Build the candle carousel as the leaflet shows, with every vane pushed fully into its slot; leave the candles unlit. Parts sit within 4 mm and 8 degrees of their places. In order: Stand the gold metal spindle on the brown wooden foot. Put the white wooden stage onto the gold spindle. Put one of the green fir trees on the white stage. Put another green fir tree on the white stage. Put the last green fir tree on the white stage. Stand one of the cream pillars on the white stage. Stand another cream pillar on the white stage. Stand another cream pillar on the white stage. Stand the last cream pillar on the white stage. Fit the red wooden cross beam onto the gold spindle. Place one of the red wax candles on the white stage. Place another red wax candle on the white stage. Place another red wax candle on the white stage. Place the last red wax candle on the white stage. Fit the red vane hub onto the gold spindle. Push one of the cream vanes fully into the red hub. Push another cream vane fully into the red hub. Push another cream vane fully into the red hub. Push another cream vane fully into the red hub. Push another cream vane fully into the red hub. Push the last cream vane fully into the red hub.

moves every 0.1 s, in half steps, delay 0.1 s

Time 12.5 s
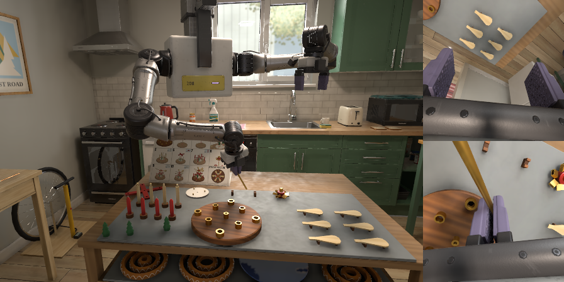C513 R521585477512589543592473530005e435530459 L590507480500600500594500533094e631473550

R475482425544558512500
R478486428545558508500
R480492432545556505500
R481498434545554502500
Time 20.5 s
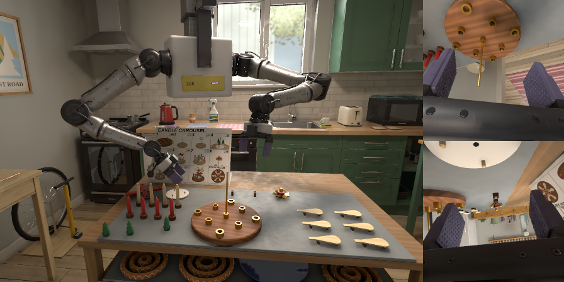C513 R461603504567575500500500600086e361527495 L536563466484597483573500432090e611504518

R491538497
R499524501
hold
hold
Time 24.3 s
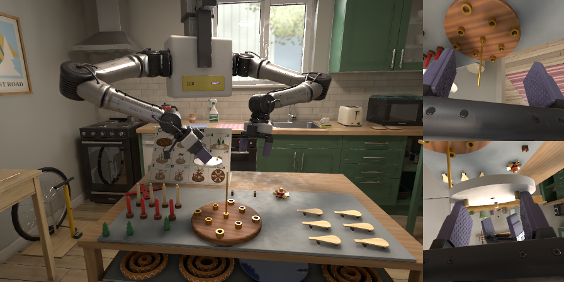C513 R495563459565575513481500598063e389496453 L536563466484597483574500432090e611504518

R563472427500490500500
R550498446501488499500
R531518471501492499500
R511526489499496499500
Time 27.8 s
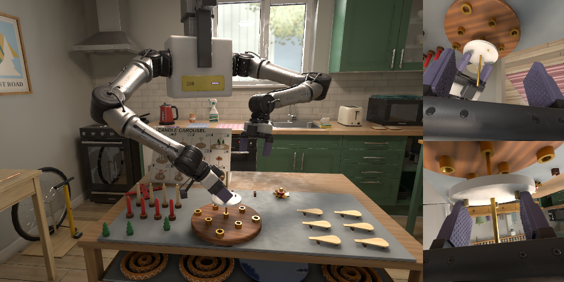C513 R509595444565574518474500596063e412517452 L537563466484597483574500432090e611504518

R500542500e511532514
R500526500e507520510
R499516499e506512506
R500512500
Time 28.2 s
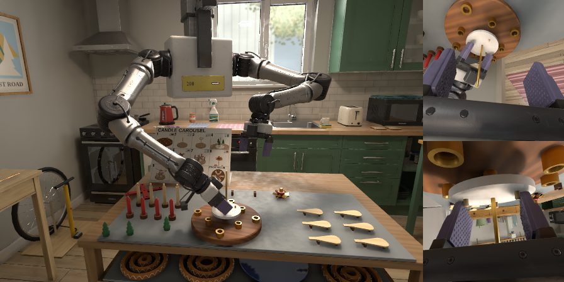C513 R509605444565574517474500596063e415524456 L537563466484597483573500432090e611504518

R500506500
hold
hold
R500500500500500500515
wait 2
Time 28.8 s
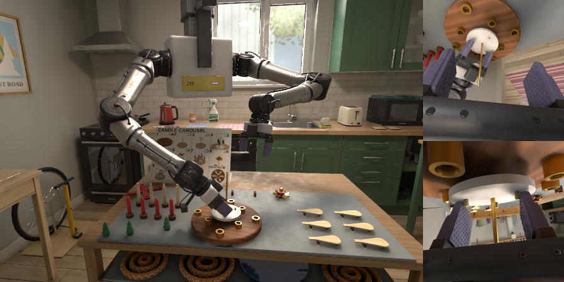C513 R509606444565574517474500596063e415525456 L537563466484597483574500432090e611504518

hold
hold
hold
hold
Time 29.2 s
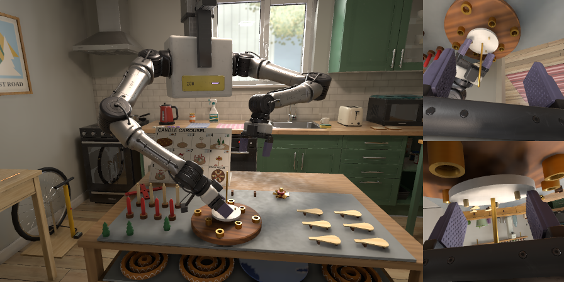C513 R509606444565574517474500596078e415525456 L537563466484597483574500432090e611504518

hold
R491484497
R480464495
R462450488501506504500
R448444488503516508470e453430476
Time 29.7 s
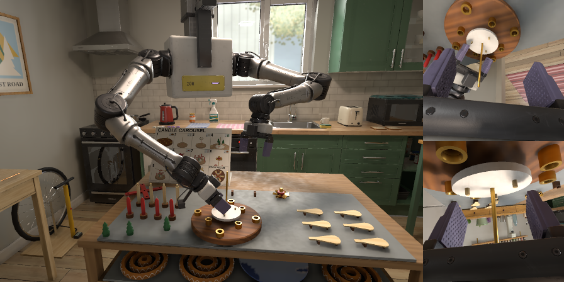C513 R506601443565574517474500597078e412522455 L537563466484597483574500432090e611504518

R436448488504528513500e452414475
R425458488506536514500e452412481
R414464488507540515500e432442504
R398470487506544517500e408472528
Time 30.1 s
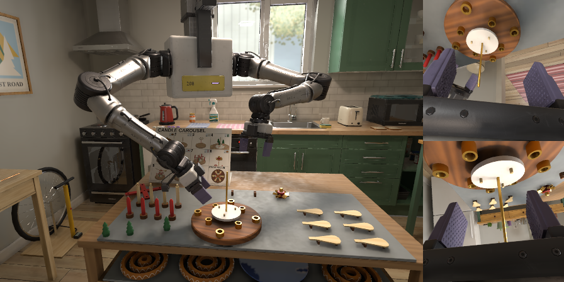C513 R491590441560580505497496600076e402505451 L537563466484597483574500432090e611504518

R385478486506548517500
R380484483503552514500
R378488481502556513500
R377492483502554510500
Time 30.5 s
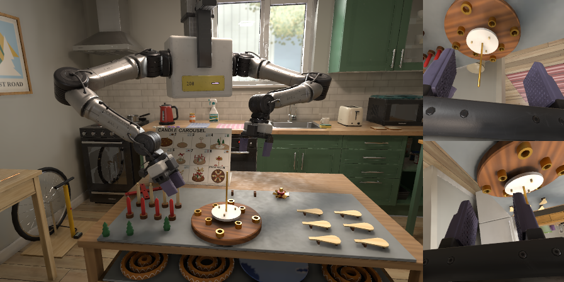C513 R465585437548587487535494594048e380500460 L537563466484597483573500432090e611504518

R375494481499554507500
R377498480497558506500
R378508479496560504500
R380520477493560501500
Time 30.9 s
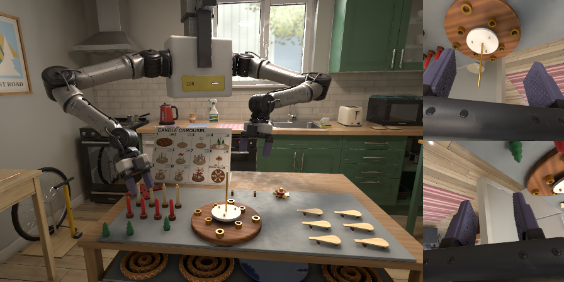C513 R438584433534589468571498570048e362498474 L537563466484597483573500432090e611504518

R388534474490558499500e471500538
R405550474487560496500e490518521
R428558474486556494500
R452556484489544494500
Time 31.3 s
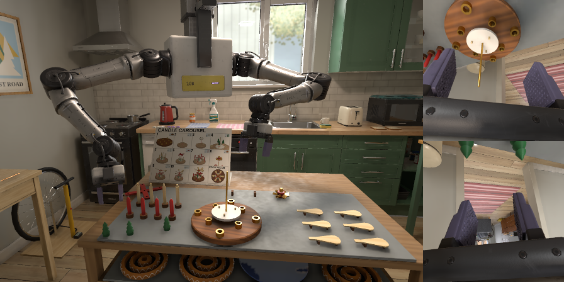C513 R414593428516585450595501532048e355499483 L536563466484597483574500432090e611504518

R470546490491528497500
R489540494496514499500
R497532497
R500518500
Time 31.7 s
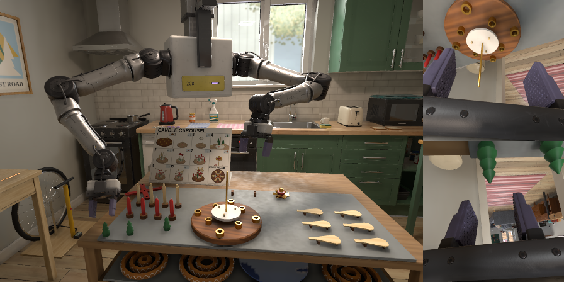C513 R409603425508582443599500514048e357506484 L537563466484597483574500432090e611504518

hold
hold
R501518501
R503538503501498501500
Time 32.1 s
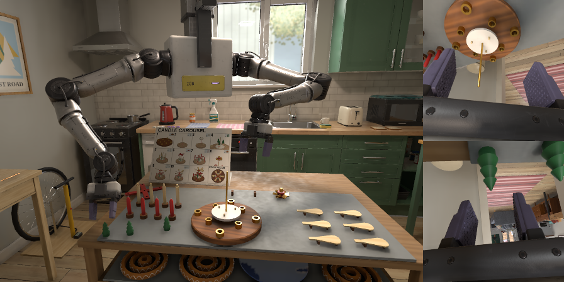C513 R409605425508582443599500514048e358508484 L537563466484597483573500432090e611504518

R503550503
R501552501
R500542500
R500526500
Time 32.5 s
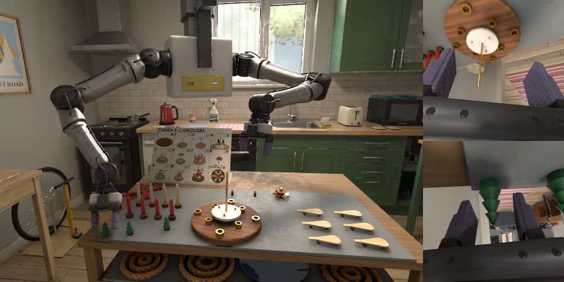C513 R409616426508582444599500515048e362515483 L537563466484597483574500432090e611504518

R500512500e507504496
hold
hold
R500500500500500500467
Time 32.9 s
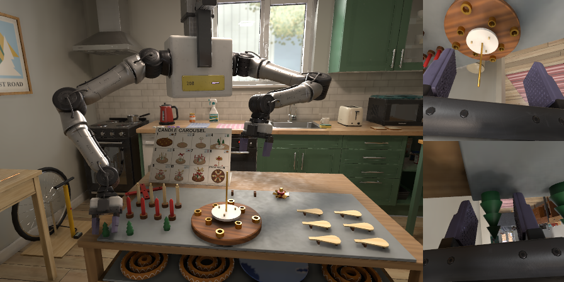C513 R409618426508582444599500515048e364517482 L537563466484597483574500432090e611504518

hold
hold
hold
hold
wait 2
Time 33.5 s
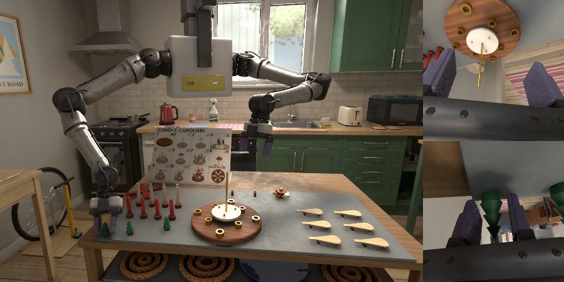C513 R409618426508582444599500515031e364517483 L537563466484597483574500432090e611504518

hold
hold
hold
R500488500
R500472500
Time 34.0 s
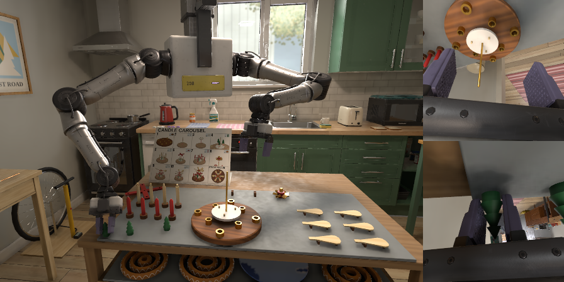C513 R409618426508582444599500515024e364517483 L537563466484597483574500432090e611504518

R500452503500496500500
R507438510500492500500
R533430524501482499500
R563432536501474499500
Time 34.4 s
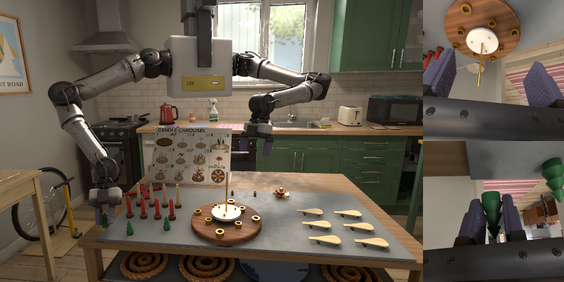C513 R410608427510582444598500518024e359510484 L537563466484597483574500432090e611504518

R590442540501470499500e500480489
R608454538501466499500e515494476
R616462536501468499500
R616466536500472500500
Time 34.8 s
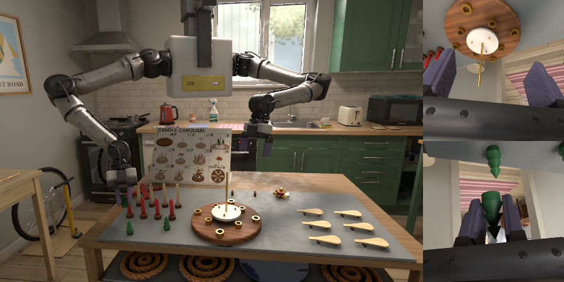C513 R428595435523583448592499539024e358505482 L537563466484597483574500432090e611504518

R616470536500474500500
R619474533500474500500e555526456
R622482527499474499500e567530451
R622492524499478499500e577536453
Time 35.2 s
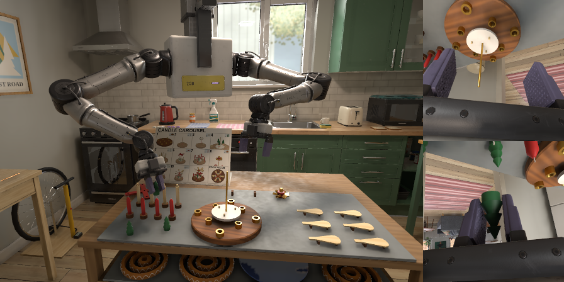C513 R454588443533583454582499558024e368510473 L536563466484597483574500432090e611504518

R622506521500484500500e590546457
R622516516500490500500e600550464
R619528510499492499500e607550471
R613536507499492499500e606546478
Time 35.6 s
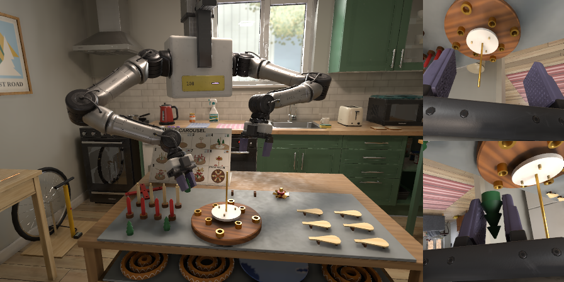C513 R481589447539582459573500568024e388520464 L537563466484597483574500432090e611504518

R598536506500492500500
R578530503500494500500
R547526501
R521524501
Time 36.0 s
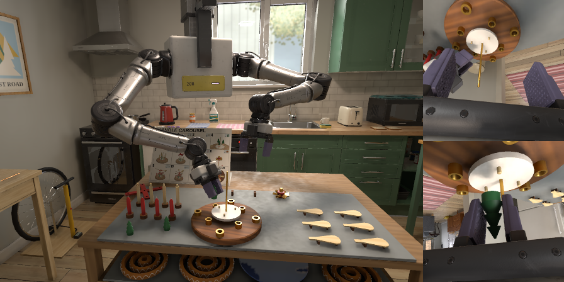C513 R503597448541582460570500572024e408529460 L537563466484597483574500432090e611504518

R504522501
R500520500
R500514500
hold
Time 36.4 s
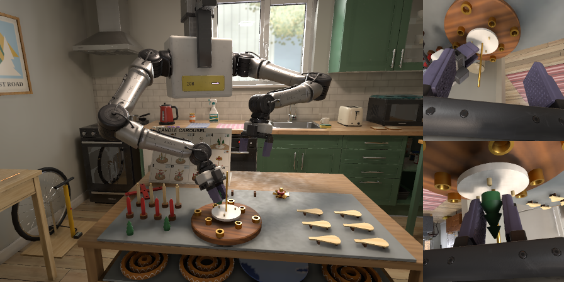C513 R506602448541582460569500572024e411532462 L537563466484597483573500432090e611504518

hold
hold
R499502501
R499504501499500501500
R499508501
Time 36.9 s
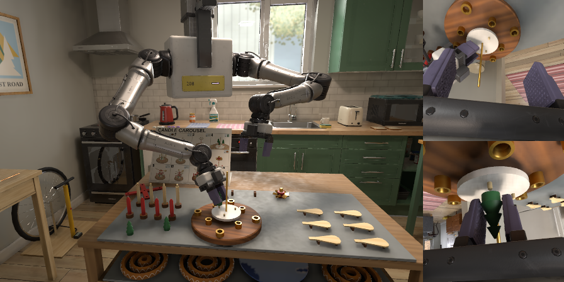C513 R506602448541582460569500572024e412532462 L537563466484597483574500432090e611504518

R500508500
R500508500
R500508500
R500510500
